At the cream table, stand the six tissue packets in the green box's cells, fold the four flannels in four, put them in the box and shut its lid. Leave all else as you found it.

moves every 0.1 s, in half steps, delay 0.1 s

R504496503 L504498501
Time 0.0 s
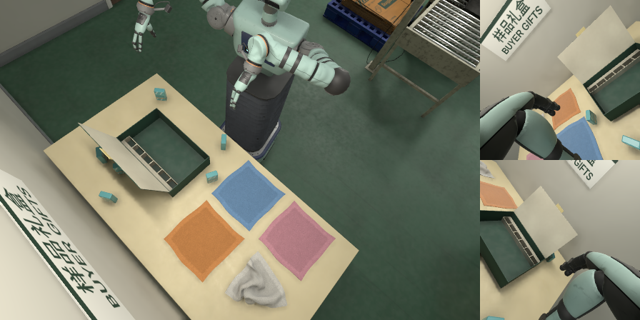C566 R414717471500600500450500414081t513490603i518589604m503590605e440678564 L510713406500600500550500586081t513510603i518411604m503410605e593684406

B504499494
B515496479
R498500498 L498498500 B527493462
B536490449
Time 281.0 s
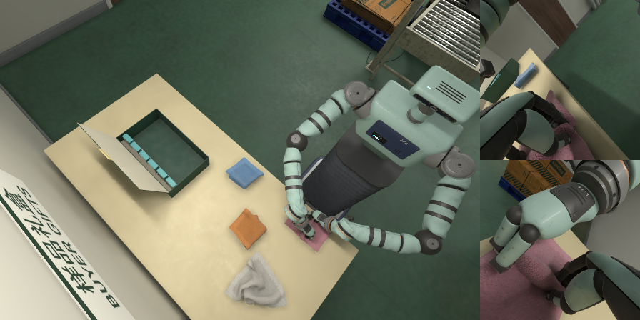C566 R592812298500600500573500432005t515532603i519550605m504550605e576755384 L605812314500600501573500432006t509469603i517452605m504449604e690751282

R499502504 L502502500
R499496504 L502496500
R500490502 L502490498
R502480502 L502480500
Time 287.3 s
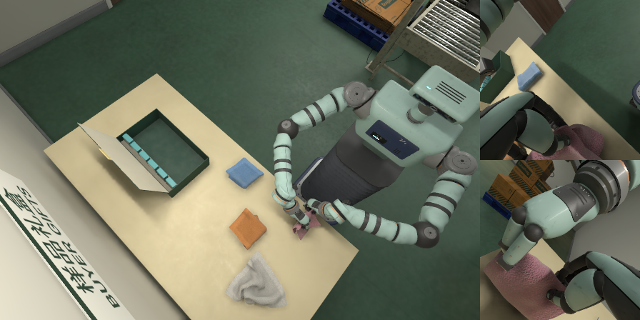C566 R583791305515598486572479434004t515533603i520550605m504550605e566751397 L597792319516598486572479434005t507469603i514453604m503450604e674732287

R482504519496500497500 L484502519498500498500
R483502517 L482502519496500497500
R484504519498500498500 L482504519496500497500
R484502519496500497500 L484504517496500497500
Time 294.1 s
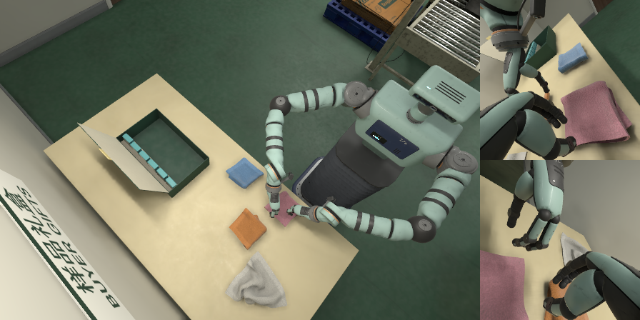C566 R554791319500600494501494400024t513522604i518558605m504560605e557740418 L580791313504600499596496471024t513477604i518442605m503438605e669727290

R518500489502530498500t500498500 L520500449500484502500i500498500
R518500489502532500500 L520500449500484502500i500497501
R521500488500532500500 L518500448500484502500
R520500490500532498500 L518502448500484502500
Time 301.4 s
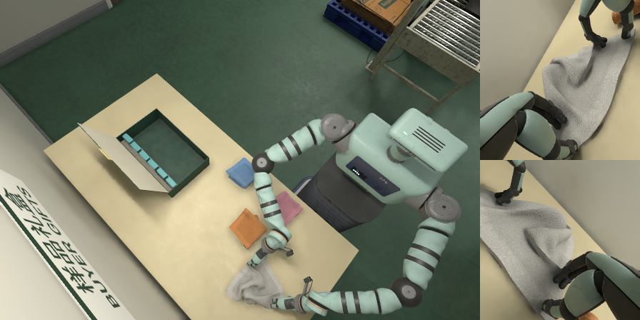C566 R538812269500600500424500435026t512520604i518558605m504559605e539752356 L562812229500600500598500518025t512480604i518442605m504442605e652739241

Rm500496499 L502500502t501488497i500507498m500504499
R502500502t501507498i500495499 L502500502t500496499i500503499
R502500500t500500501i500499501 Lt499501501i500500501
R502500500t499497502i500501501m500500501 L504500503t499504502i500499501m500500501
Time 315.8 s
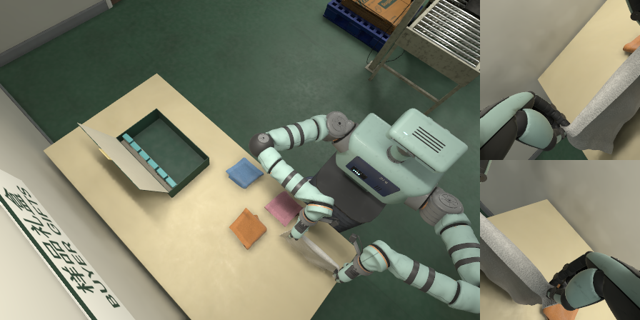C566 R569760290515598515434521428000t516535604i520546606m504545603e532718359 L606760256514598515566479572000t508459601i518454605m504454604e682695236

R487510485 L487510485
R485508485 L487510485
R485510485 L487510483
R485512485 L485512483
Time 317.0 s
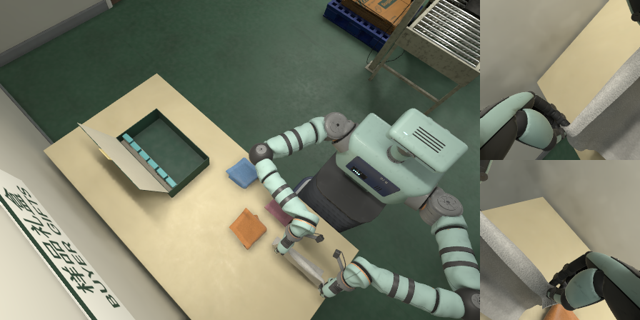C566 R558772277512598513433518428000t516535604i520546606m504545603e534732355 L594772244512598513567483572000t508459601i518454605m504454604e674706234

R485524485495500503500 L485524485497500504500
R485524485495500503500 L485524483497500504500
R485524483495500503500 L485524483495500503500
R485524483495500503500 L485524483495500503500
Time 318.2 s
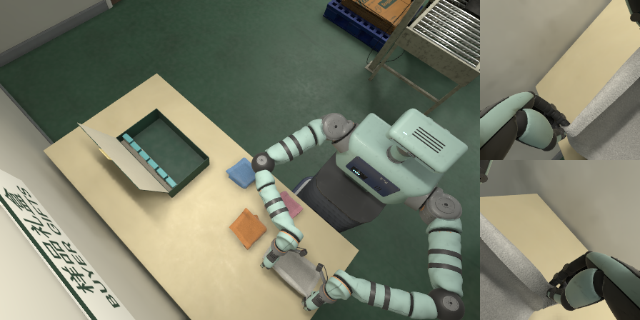C566 R547789265506600506432509427000t516535604i520547606m504545603e537744352 L583789232505600506568492573000t508459601i518454605m504454604e667719233

R502500500500500502500
hold
L502498502
R500496502
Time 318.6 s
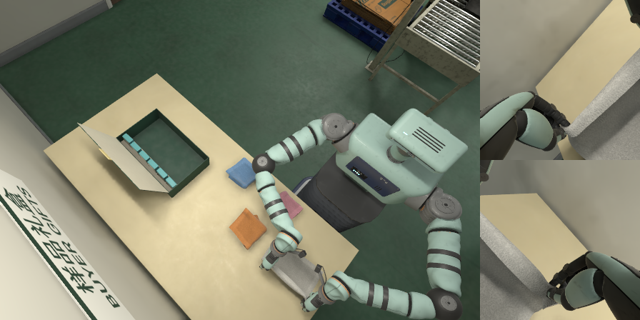C566 R546790265505600505432508427000t516535604i520547606m504545603e538745352 L583790231505600506568492573000t508459601i518454605m504454604e666720233

hold
hold
hold
hold
R505496507 L505496507
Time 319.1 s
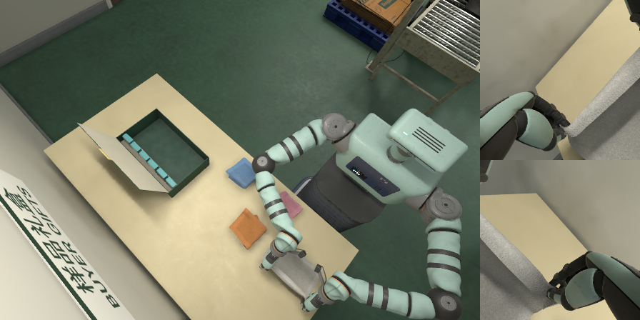C566 R546790265505600505432508427000t516535604i520547606m504545603e538745352 L582790231505600506568492573000t508459601i518454605m504454604e666720233

R506498509500498500500 L510496514
R510498512500496500500 L517496519498498500500
R513498517 L520496524498496500500
R513498519500498500500 L521496526500496500500
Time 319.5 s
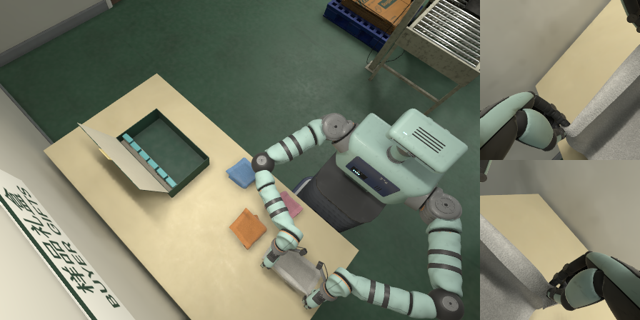C566 R548791267505600505434507426000t516535604i520547606m504545603e537745353 L585790235505600505567493574000t508459601i518454605m504454604e668719233

R513500517500496500500 L521496526502496500500
R513502517502496498500 L522500524502496498500
R515506517 L520504524
R515508517503498496500 L520506524503498496500
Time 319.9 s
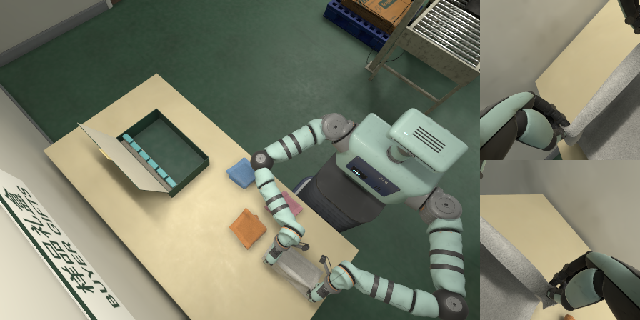C566 R551791270506600506435508424000t516535604i520547606m504545603e536745355 L589791240505600506565492576000t508459601i518454605m504454604e669718233

R515508519505496497500 L522508524505498497500
R513508519505496497500 L522508524505498497500
R513508517503498496500 L520508524505496497500
R513510517503498496500 L518510524505496497500
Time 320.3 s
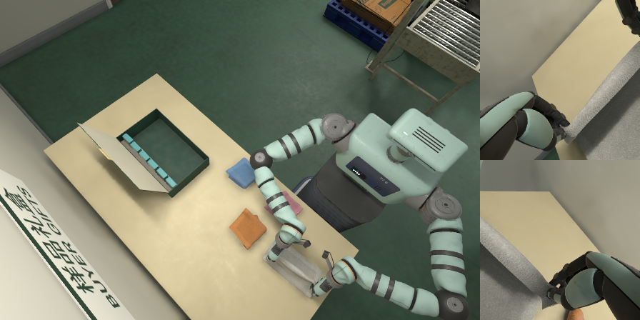C566 R554794274508599509437512423000t516535604i520547606m504545603e536747357 L594793245507599509564489576000t508459601i518454605m504454604e670719232

R513510519505498497500 L518512522505498495500
R513510517505498497500 L517512519
R512512514505498497500 L515512519503498496500
R512514514505498497500 L515514519505498497500e491502502
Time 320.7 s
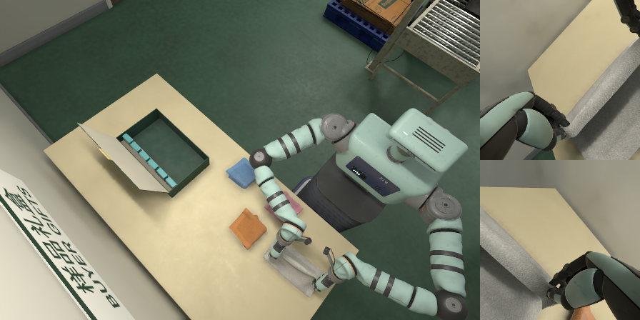C566 R557797277510599512439516422000t516535604i520547606m504545603e536748359 L597796249510599512562485577000t508459601i518454605m504454604e671720232

R512514514505498497500 L515516517505498497500e496504501
R512512514505498497500 L515514517505498497500
R512512514505498497500 L515514517505498497500
R512512514505498497500 L513514515505498497500
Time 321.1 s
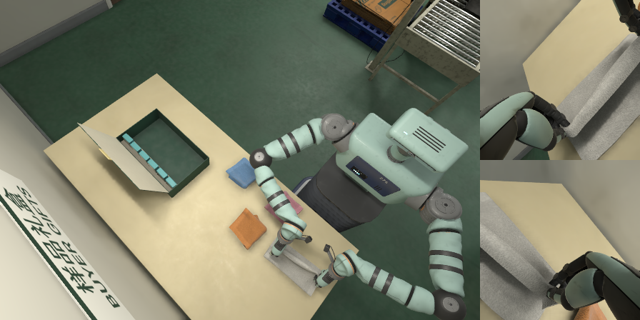C566 R559801280512598516440520422000t516535604i520546606m504545603e536749359 L600800253512598516560480578000t508459601i518454605m504454604e670721232

R510510512505498497500 L512512514505500497500
R508510512505500497500 L512512514503500496500
R508510512 L512512512503500496500
R510510512502500498500 L510512512
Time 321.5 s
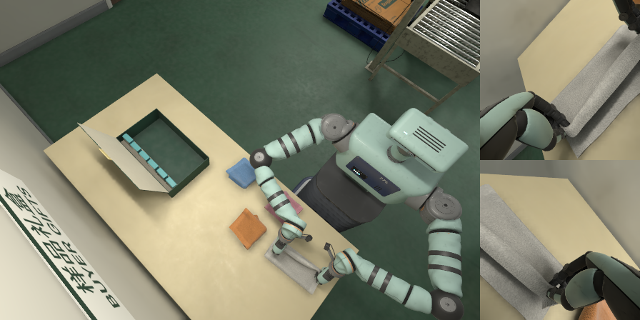C566 R561804282515597519441524423000t516535604i520546606m504545603e536751360 L603804256515597519559476577000t508459601i518454605m504454604e670723232

R508512512503500496500 L508512512502500498500
R505514507502500498500 L505514507502500498500
R502514502 L502514502
R500512500 L502514500
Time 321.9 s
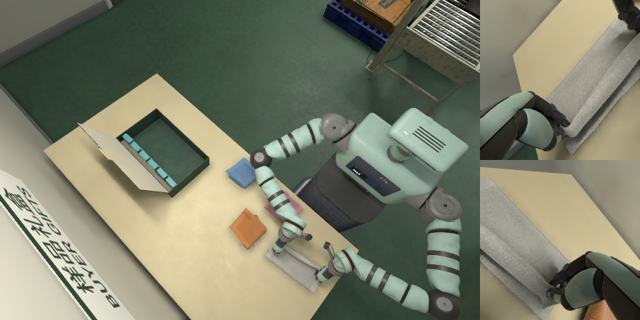C566 R562808284516597521442526423000t516535604i520546606m504545603e537753361 L604808258516597520559474577000t508459601i518454605m504454604e669726233

R500512500 L502512498
R500510500 L500510498i498518492
R500506502 L500508500
R500502502 Lt508482491
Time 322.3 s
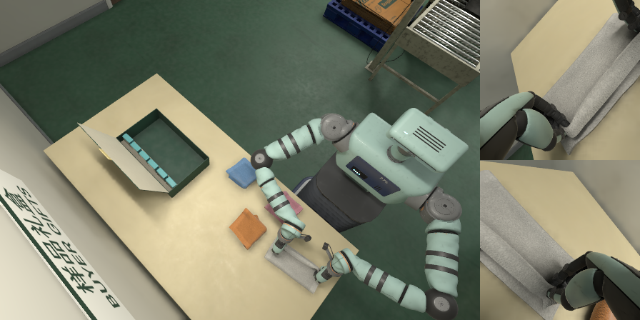C566 R562810284516597521442526423000t516535604i520546606m504545603e538754361 L604810257516597520559474577000t508459601i519454605m504454604e669728233

Lm500507496
R500498500
Lt508481490
Lm501507497
Rt500518492i497487494m500497499 Lt507488495i498513494m501504498
R502496502t498505498i498495498m500501501 L502498502t505500500i498504498m501500500
R502494502t497491501i499507500m500509502 L502496502t504515503i499492500m500492501
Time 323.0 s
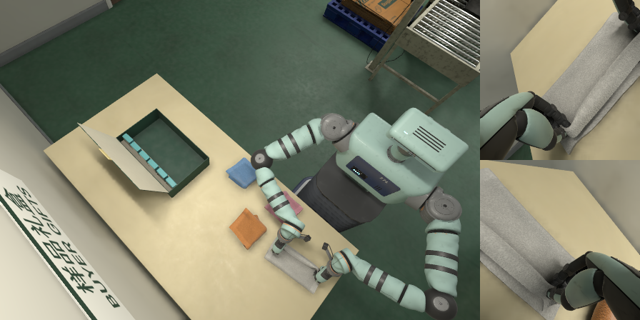C566 R562810284516597520442526423000t515535604i519547606m504545604e538755361 L604810257516597520559475577000t508460601i519454605m504454604e669728233

R501494504t497495501i499502500m500504502 L504496503t505511503i498497500m500497501
Rt497488501i498507500m500509501 L503496505t506518504i499491500m500491501
R504496503t499495500i499502500m500502500 L503496505t505512502i499495500m500494501
R504492503t500492500i500507500m500507500 L504494503t504516501i498489499m500488501
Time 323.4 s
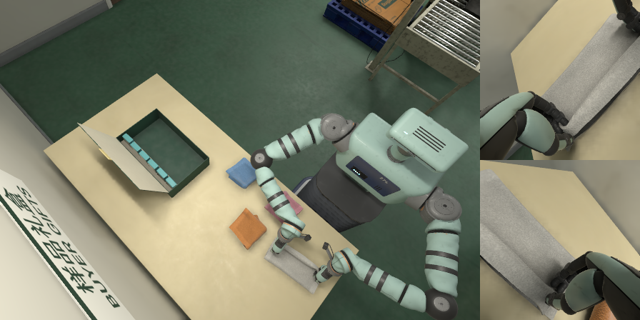C566 R562810284516597520442526423013t512526605i518552606m504552605e537754361 L604810258516597520559474577012t512473604i518448605m503449604e669728233

R504490503t500499500i500501500m500501500 L504492503t501505500i498494500m500493502
R504486503498496502500t500495500i500506500m500506500 L502486502500502502500t499504499i498490499m500488501
R502480502495492503500t500499500i500502500m500501500 L502482502497506504500t498499499i498493499
R502474502493488505500t500493500i500507500m500507500 L502474502493510505500t498505500i498488499m501487500
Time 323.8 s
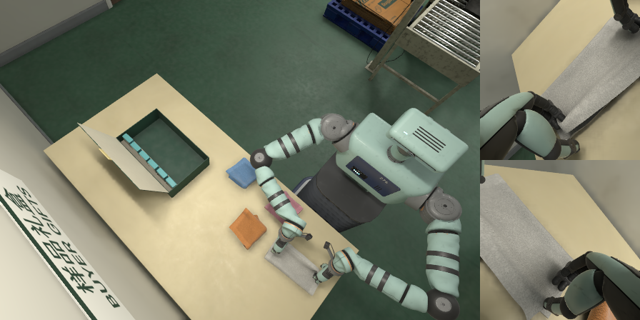C566 R563808284515597520443525421022t512522605i518556606m504557605e537754361 L605808258515597520560475576031t514482605i517438605m503439605e670727232

R504470503491484504500t500499500i500501500m500501500 L500468500491514506500t499503500i499493499
R506472503491482504500t500494500i500506500m500506500 L496472497493520507500t500507500i499491499m502489500
R507478503493478503500t500499500i500501500m500501500 L491478494495522507500t500505500m502493500
R510484502494474501500t500493500i500506500m500506500 L487484491497526506500t500505500m502494500
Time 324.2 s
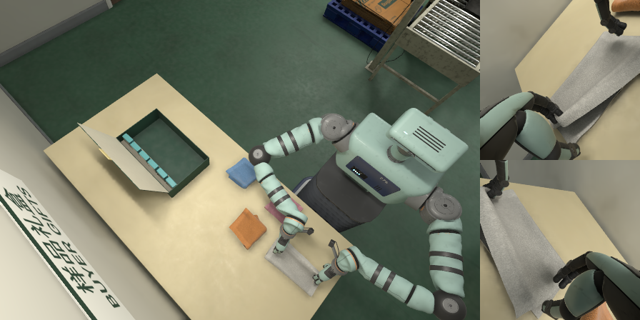C566 R563802284509598515453517413031t512518605i518561606m504561605e535752364 L604803257512598512570483569047t513487604i518427604m503427605e672724232

R510488500494472501500t501499500i500501500m500501500 L486488489497528506500t500504500i498499500
R510490500496472501500t501494500i500506500m500506500 L484490487497528506500i498501501m502498501
R510492500496472501500t500499500i500501500m500501500 L482490488499530506500t500503500
R512490500494470501500t500493500i500506500m500506500 L484490489499530506500i498503501m502500501
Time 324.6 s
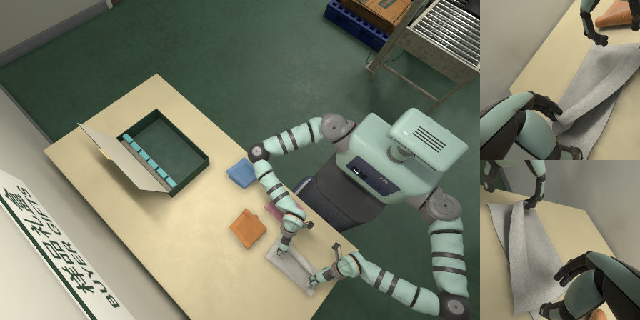C566 R565800284505599513472514405039t513514605i518566606m504566606e534751366 L600801254511599508584487553055t513491604i518423604m503424605e675723231

R512490500494470501500t500498500i500501500m500501500 L484490487497528506500t500502500i498504501
R510490502496472501500t500494500i500505500m500505500 L484490487497528504500m502500500
R510490502496472499500t500498500i500502500m500502500 L484490489497528504500t500502500e498490500
R512490500496472499500t500496500i500504500m500504500 L484490489497528506500i499504501e500490500
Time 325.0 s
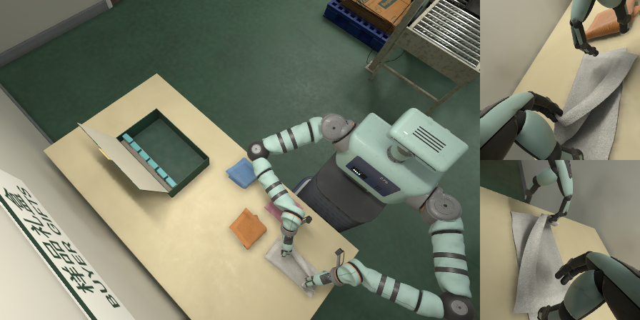C566 R567799284502600509497509400049t513508605i518570606m504570606e533751369 L596799251508600503595491530056t513493604i518424605m503426606e677722231

R512492500494472501500 L484490489499530506500t500502500m503499500e496492501
R510492500494472501500t500497500i500503500m500503500 L483492491499530504500
R510494500496472499500 L483496493499530504500i498504500
R513494494496470499500 L478496498499528504500m502498499
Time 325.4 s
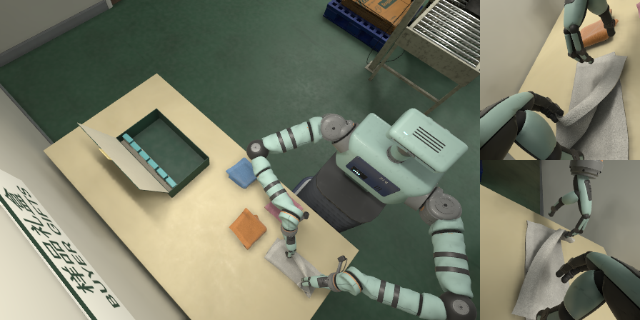C566 R569798283500600506516506401054t513506605i518573606m504573606e533751370 L592798248506600501599494511056t513495604i518425606m504427606e677720231

R514498488496470499500 L475500503500528502500i498505499
R515500485498472500500 L475502505500530502500
R517502483498472498500 L472502507499530504500
R517502483498470498500 L472500507499530504500i497504500
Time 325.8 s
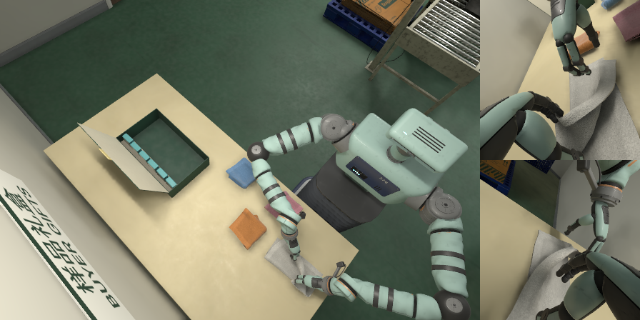C566 R572798280499600504538504407055t512505605i518573606m504573606e534751367 L586799249504600500599496489055t513495604i518426605m504428605e672720232

R517502483498470500500 L474502507500530502500m501495500
R515502485498472500500 L475502505500530502500
R515502485496472499500 L475502505500530502500i497505500
R516502483496472499500 L474504507502530502500m502494500
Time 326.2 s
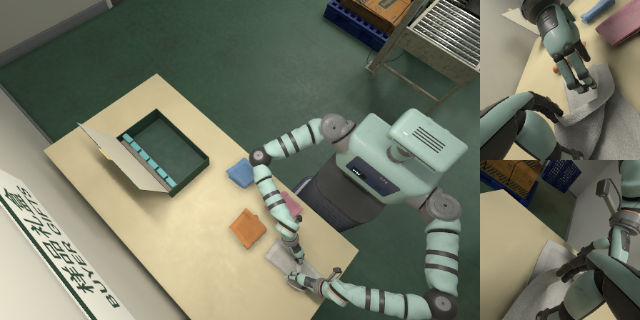C566 R576799276500600502558502418055t512505605i518573606m504573606e536752362 L580800250503600500594497466056t513495604i518425605m503428605e667725233

R517502483498472498500 L474504507501530504500m502494501
R517504485498472498500 L474504507499528504500m502493501
R515508487498476500500 L476506508499524504500i498506501
R515512487498482500500 L480512510500518502500i498507501
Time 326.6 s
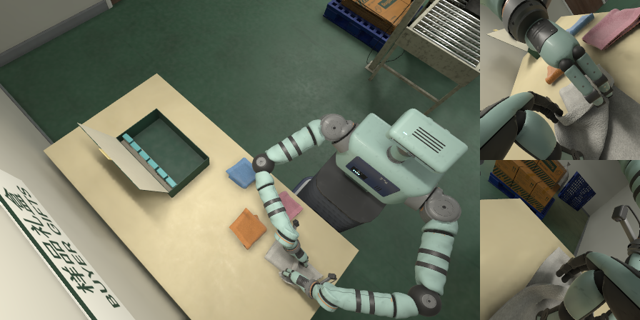C566 R579801272501600501574500432055t512505605i518573606m504573606e539754356 L573801251501600500585500447056t513495604i518425605m503428605e662733235

R514516490500486500500 L486516512500512500500m502493500
R511516494500492500500 L490514510500508500500i498509500
R509512496 L492510509m502493500
R504504499500498502500 L497504506
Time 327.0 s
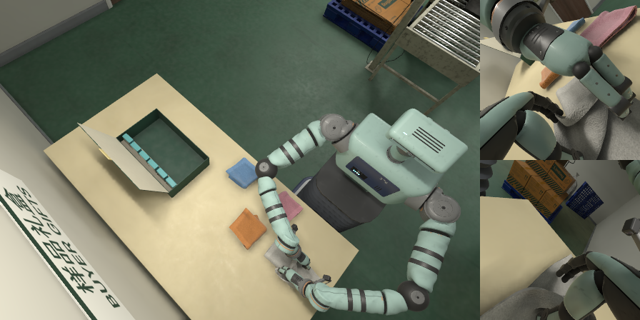C566 R581805269501600500580499439055t512505605i518573606m504573606e542756352 L570805253500600501580500439056t513495604i518425606m503427605e657739238

hold
Li498508499m502492500
hold
hold
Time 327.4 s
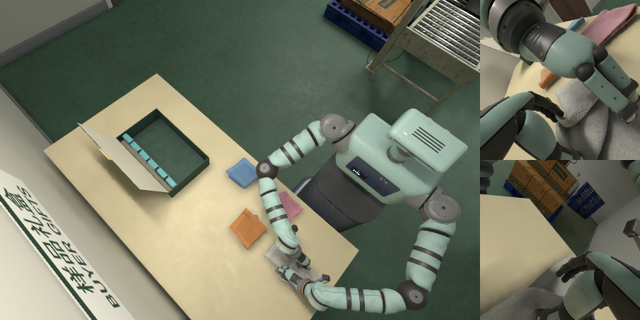C566 R582805269500600500580500440055t512505605i518573606m504573606e543756351 L570805253500600500580500440056t513495604i518428605m504425605e656740239

hold
Li499500500m501500500
Li500498501m500502500
Li501497501m499504500
R502496502t500502500m500499500 L504494501i501496501m499505500
R501494504t500500499i500501500 L508488500t500499500i501496500m499501500
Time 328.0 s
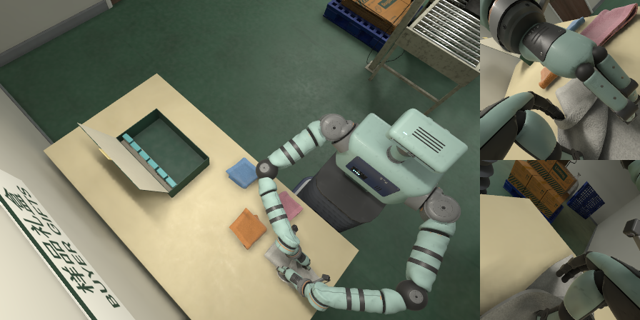C566 R582805269500600500580500440055t512505605i518573606m504573606e543756351 L570805253500600500580500440056t513495604i516432605m505421605e656740239

R501492506t500501500 L511482498500498500500i501496500m499505500
R499490506t500507500i500496500m500497500 L513478496500496500500t500498500
R499488508t500502500i500498499 L517478495500496500500e512480492
R498486510500502500500t500502500i500498500m500497500 L517478497500496500500t500498500i500499500m500505500
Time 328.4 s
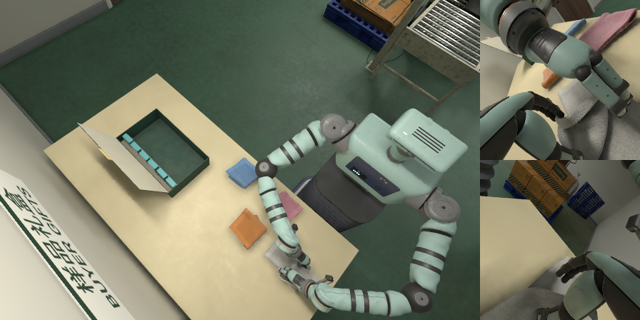C566 R581804270500600500580500440050t513509605i518572606m504572606e542756352 L572802252500600500581500441054t513494604i518430606m503424605e659737237

R498484512t500501500m500499500 L521482498500492500500t500496500i500502500m500501500
R498484512t500506499i500497500m500498499 L527486497500490500500t500499500i500500499m500501500
R498484510t500502500m500498500 L531490498500488500500t500499500i500500499
R498486510t500502500i500496500m500496500 L535492498500486500500t500495500i500503500m500503500
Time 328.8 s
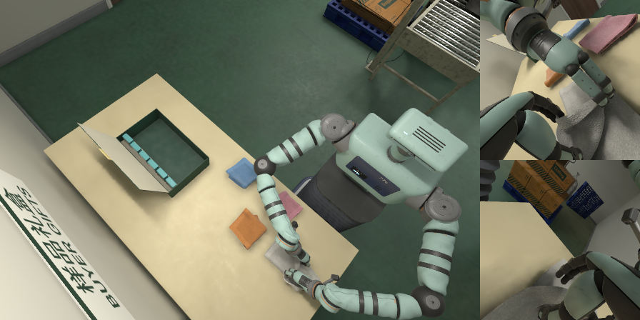C566 R581801272500600500579500439045t513512604i518570606m504569605e541754354 L577799251500600500584500447051t513491604i518430605m503426605e664732235

R498486510t500502500i500499500m500499500 L537492499500486500500t500499500i500500501m500504500
R498486512t501508499i500496499m500497499 L536494501500486500500t500497500i500502501m500501500
R496486511500502500500t500502500i500496500m500497500 L535494500500486500500t500501500i500499500m501504500
R494488511t500505500i500496500m500497500 L535494500500486500500m501502500
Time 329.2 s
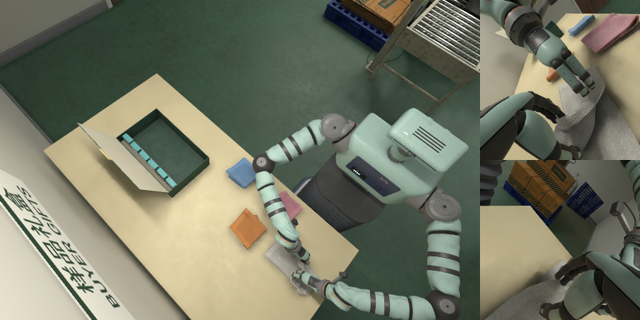C566 R580799274500600500579500439037t513516604i518566605m504566605e539753355 L585798250499600500590501456046t513489605i518432606m503428606e672728232

R492490511500502500500t500499500i500499500m500500501 L534496502500484498500i500499500m501504500
R492490511500504500500t500501500i500499500m500499500 L532498504500484498500t500499500i500499500m500503500
R491490513t500508499i500494499m500496499 L531500506500484500500t500498500i500502500m500501500
R491492513500502500500t500502500i500496500m500496500 L531502510500484500500t500493499i500505499m500502499
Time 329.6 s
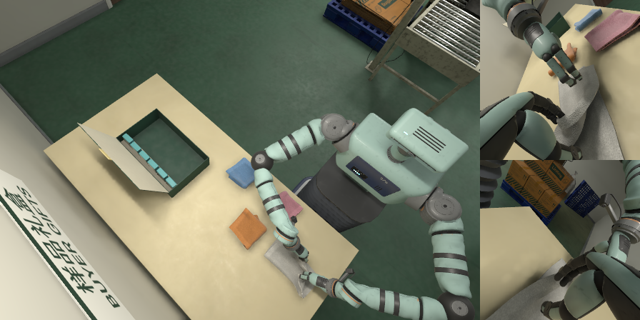C566 R578797276500600500578500437034t513517604i518564605m504564605e538752358 L592798250500600500595500467045t513489605i518433606m503430606e678723231

R491492513500502500500t500503500i500496500m500495500 L528504511500484500500t500499500i500501500m500501500
R492490511500504500500t500501501i500497501m500496501 L528504511500484500500m500502500e515490499
R490490510i500496500m500495500 L530504512500484498500m500503500
R490492508500502500500t500506499i500496499m500498499 L530504512500484498500t500501500m500503500
